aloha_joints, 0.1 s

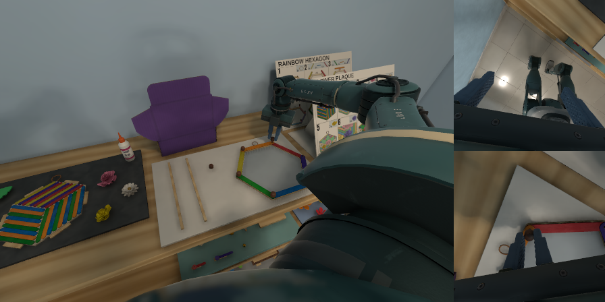R joints 72 76 -86 65 -87 75 -120, 426 -596 53, 1 1 -100, -94 -33 -1, 16. L joints -13 127 45 132 -45 85 -121, 275 220 332, 0 0 -100, 0 -100 0, 110. Torso joints 409. Base. Head -41 42. Camera 92 -55 524, 56 -49 -67, -66 -75 0
[-0.228, 2.211, 0.794, 2.301, -0.791, 1.480, -2.115, 1.00, 1.256, 1.319, -1.509, 1.138, -1.526, 1.310, -2.100, 0.14, 0.409, 0.000, 0.000, 0.000, -0.721, 0.736]

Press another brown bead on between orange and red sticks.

[-0.228, 2.211, 0.794, 2.301, -0.791, 1.480, -2.115, 1.00, 1.250, 1.317, -1.510, 1.136, -1.524, 1.304, -2.102, 0.00, 0.409, 0.000, 0.000, 0.000, -0.720, 0.736]
